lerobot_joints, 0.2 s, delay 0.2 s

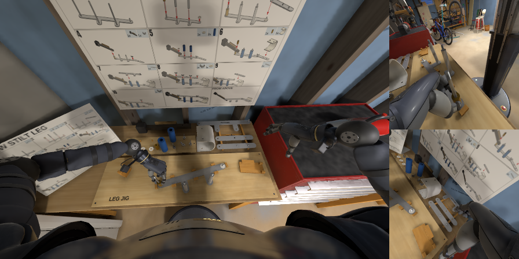R joints -28 58 31 127 75 -68 -6, 385 -359 249, -1 9 -100, 91 42 3, 96, tips 15 -12 123, 21 106 124, 4 106 125, -13 107 122, -28 104 102. L joints 52 50 -96 96 112 -56 -64, 303 165 47, -42 3 -91, 13 99 -3, 7, tips 15 -31 124, 15 -61 125, 7 -45 63, -10 -43 56, -22 -42 51. Torso joints 851. Base. Camera 124 -3 721, 59 -3 -81, -4 -100 0
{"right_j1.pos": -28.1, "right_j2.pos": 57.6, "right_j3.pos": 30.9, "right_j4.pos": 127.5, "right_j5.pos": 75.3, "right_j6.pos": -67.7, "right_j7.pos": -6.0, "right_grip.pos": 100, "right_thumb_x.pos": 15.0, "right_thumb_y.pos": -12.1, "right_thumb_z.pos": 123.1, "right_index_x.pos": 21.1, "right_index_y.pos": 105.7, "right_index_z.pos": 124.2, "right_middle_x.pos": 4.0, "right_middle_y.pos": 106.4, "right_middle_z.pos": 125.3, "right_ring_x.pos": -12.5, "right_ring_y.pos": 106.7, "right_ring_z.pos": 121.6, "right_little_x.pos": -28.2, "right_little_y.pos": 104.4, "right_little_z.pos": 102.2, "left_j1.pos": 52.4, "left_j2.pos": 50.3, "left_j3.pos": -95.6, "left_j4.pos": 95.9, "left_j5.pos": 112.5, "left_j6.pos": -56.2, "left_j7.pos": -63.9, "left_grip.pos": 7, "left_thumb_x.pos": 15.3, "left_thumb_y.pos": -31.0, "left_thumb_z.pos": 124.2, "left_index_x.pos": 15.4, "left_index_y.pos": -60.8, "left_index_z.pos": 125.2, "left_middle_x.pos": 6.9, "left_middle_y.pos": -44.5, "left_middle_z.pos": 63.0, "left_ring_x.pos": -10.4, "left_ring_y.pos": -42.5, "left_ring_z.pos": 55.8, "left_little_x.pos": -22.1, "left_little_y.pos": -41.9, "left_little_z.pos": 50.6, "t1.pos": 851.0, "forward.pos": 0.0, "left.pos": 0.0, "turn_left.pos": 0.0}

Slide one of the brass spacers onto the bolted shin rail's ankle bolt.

{"right_j1.pos": -28.1, "right_j2.pos": 57.6, "right_j3.pos": 30.9, "right_j4.pos": 127.4, "right_j5.pos": 75.3, "right_j6.pos": -67.7, "right_j7.pos": -6.0, "right_grip.pos": 100, "right_thumb_x.pos": 14.9, "right_thumb_y.pos": -12.0, "right_thumb_z.pos": 123.1, "right_index_x.pos": 21.1, "right_index_y.pos": 105.6, "right_index_z.pos": 124.2, "right_middle_x.pos": 3.9, "right_middle_y.pos": 106.3, "right_middle_z.pos": 125.3, "right_ring_x.pos": -12.6, "right_ring_y.pos": 106.7, "right_ring_z.pos": 121.6, "right_little_x.pos": -28.2, "right_little_y.pos": 104.3, "right_little_z.pos": 102.2, "left_j1.pos": 51.8, "left_j2.pos": 50.0, "left_j3.pos": -95.5, "left_j4.pos": 95.1, "left_j5.pos": 112.3, "left_j6.pos": -55.9, "left_j7.pos": -64.5, "left_grip.pos": 0, "left_thumb_x.pos": 17.1, "left_thumb_y.pos": -47.5, "left_thumb_z.pos": 119.1, "left_index_x.pos": 18.6, "left_index_y.pos": -45.7, "left_index_z.pos": 120.0, "left_middle_x.pos": 6.9, "left_middle_y.pos": -44.5, "left_middle_z.pos": 62.9, "left_ring_x.pos": -10.6, "left_ring_y.pos": -42.7, "left_ring_z.pos": 55.7, "left_little_x.pos": -21.7, "left_little_y.pos": -41.9, "left_little_z.pos": 50.5, "t1.pos": 851.0, "forward.pos": 0.0, "left.pos": 0.0, "turn_left.pos": 0.0}
